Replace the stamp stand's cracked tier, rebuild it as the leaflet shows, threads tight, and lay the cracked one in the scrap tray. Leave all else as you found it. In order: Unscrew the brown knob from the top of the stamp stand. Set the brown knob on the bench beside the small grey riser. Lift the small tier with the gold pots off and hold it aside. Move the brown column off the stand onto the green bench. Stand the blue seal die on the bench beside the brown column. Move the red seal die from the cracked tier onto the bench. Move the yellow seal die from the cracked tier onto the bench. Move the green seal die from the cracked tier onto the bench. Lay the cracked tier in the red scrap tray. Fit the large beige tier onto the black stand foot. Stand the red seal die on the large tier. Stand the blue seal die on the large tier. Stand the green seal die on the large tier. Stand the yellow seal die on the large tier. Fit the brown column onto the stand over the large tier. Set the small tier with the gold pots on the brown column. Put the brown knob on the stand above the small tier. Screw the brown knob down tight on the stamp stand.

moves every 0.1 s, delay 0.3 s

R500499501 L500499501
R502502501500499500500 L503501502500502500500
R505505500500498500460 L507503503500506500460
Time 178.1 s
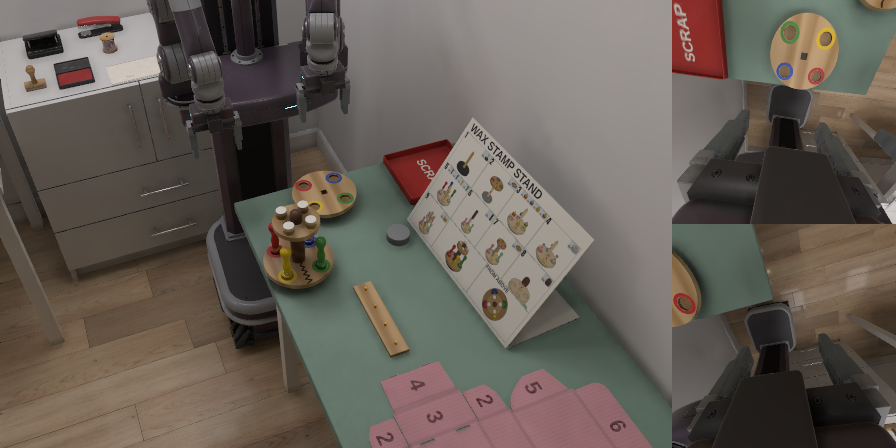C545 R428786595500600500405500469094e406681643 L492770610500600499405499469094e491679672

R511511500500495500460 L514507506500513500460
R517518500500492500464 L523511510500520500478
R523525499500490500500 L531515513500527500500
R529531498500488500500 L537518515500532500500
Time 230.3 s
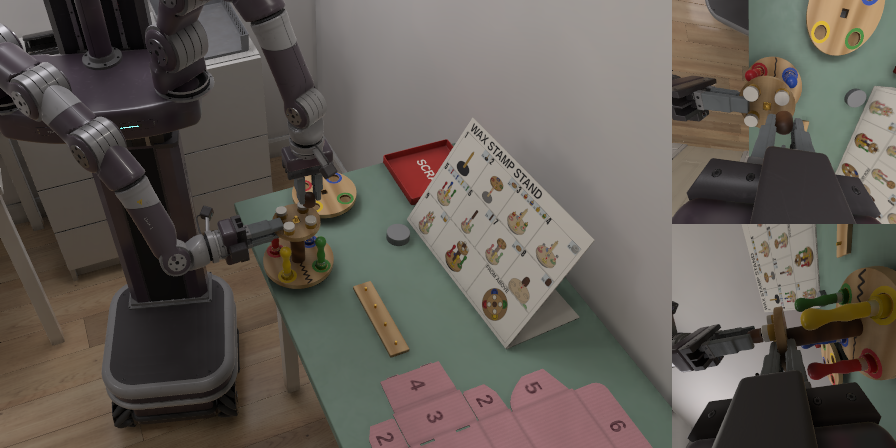C545 R470783529593499538500600502011e382728533 L486767535501600499594500533025e456652560

R499497501 L528534524500532499500
R499494501 L524541526500531499500
R499489501 L521546528500530499500
R498485502 L520548528500529499500
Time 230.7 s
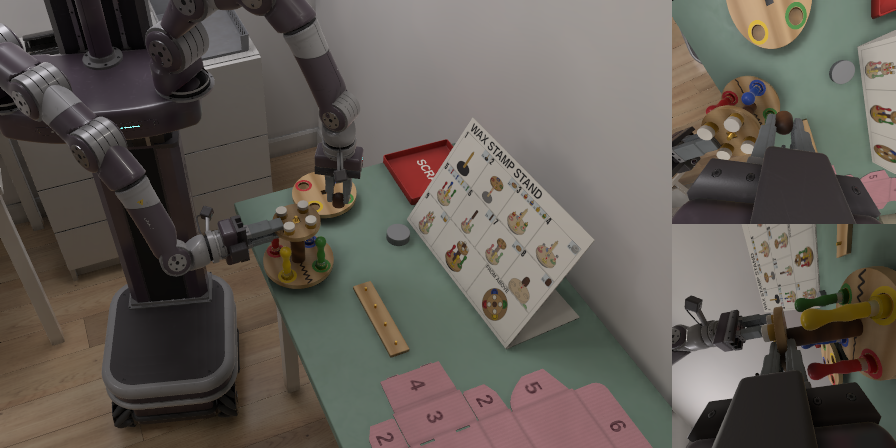C545 R470783529593499538500600502011e382728533 L503776544500600499598500478025e468661562

R498481501 L519547528500528498500
R497477500 L518546527500527498500
R492477496 L514538522500522499500
R485481492500501500500 L509529516500516499500
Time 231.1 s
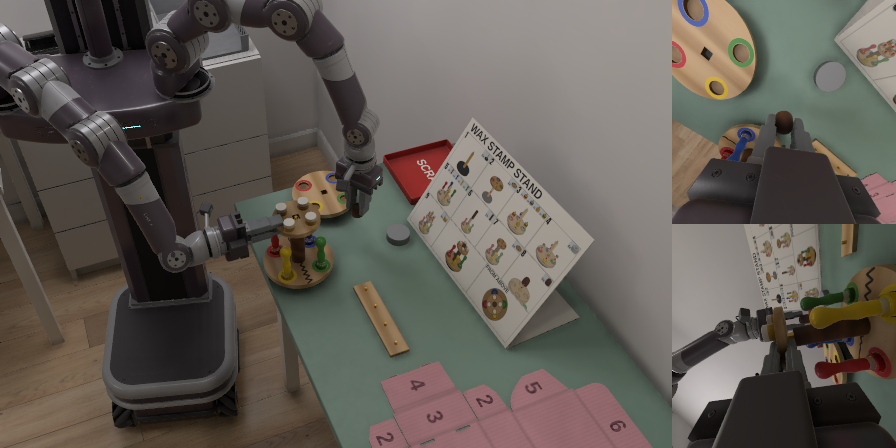C545 R470780529593500537500600502011e383723532 L513795555500600500578500438025e480677567

R475489485500502500500 L504517509500509499500
R467497478500502499500 L500507504
R461503474500502499500 L499502501
R459507472500503500500 L499500500500500500517
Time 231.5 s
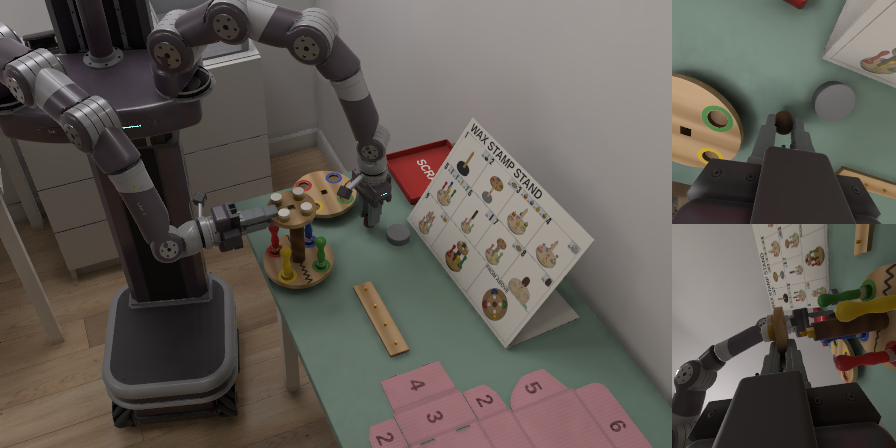C545 R467771527593500537499600502011e383713530 L520812564500600500554500416025e487693572

R459508471500503500500
R459507471500503499500 L499498501
R458507471500503500500 L498495501500501499500
R458508472500503500500 L497490499500502499504
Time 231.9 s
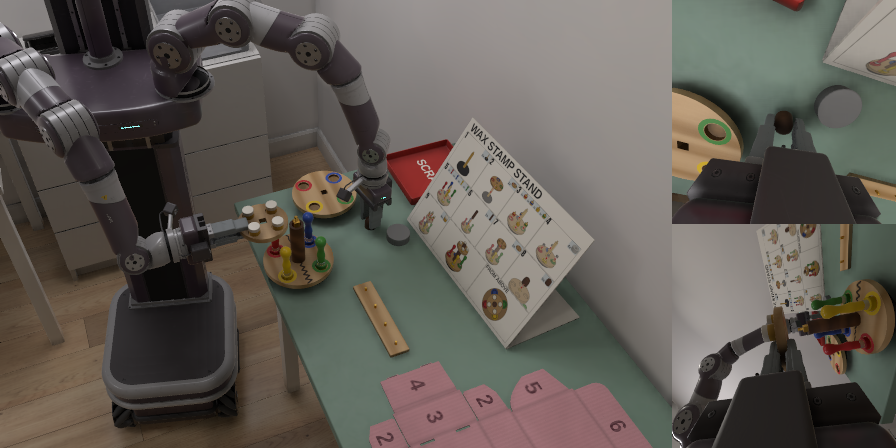C545 R451772516595500533499600502011e374710521 L520815565501600500551500414041e488696573

R461507474500503500500 L493483496500505500500
R466506478500503500500 L489475493500509500500
R476504484 L483467489500514500500
R485502490500502499500 L478461485500518500500
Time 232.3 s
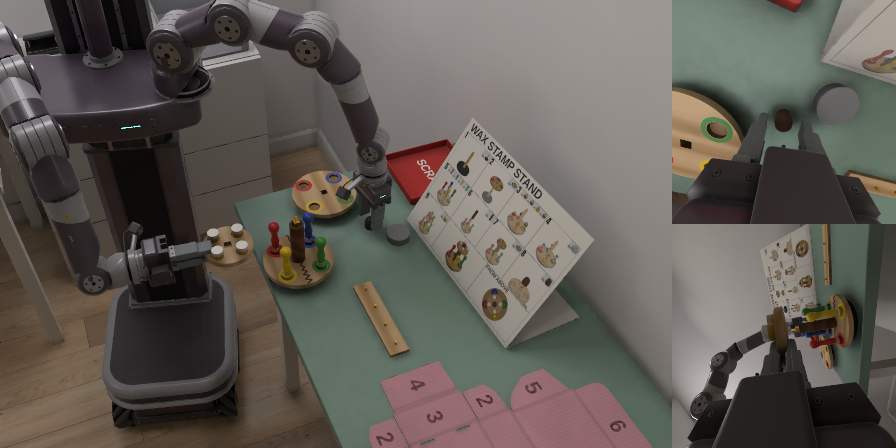C545 R434775504596500528500600502011e362713513 L520813565501600500550499413046e487693573

R492501496 L475459483500521501500
L474459482500522501500
L473460481500523501500
L472462481500523501500
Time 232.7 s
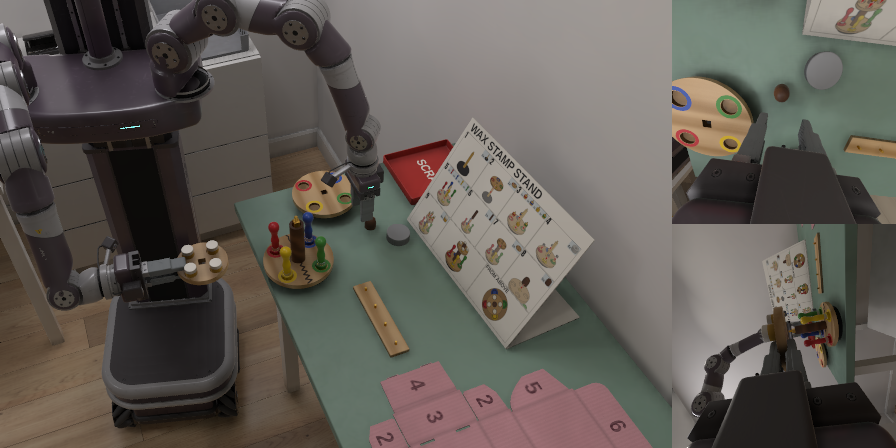C545 R423778496597500525500600502011e354715509 L514800560502600500532499405046e482680569

L470467479500525501500
L468473477500528501500
L465481474500530501500
L463487473500531501500
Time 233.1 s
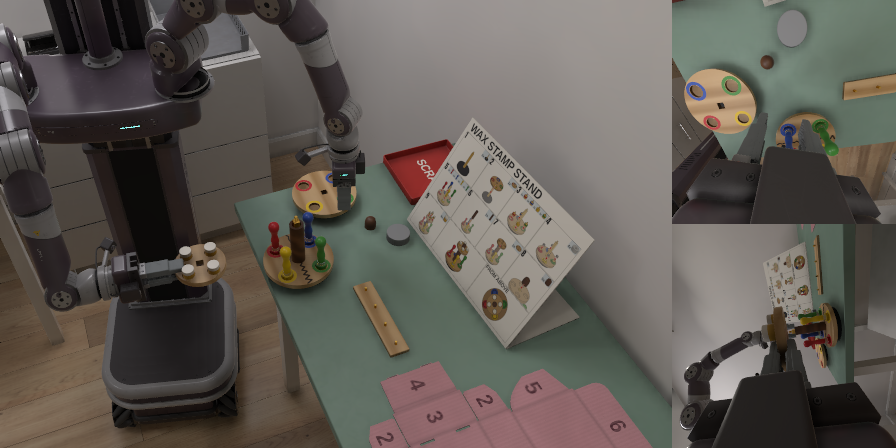C545 R423778496597499525500600502011e353715509 L503783551502600500499500400046e471664565

L465494475500530501500
L470500479500526501500
L478506485500519500500
L485511490500512500500
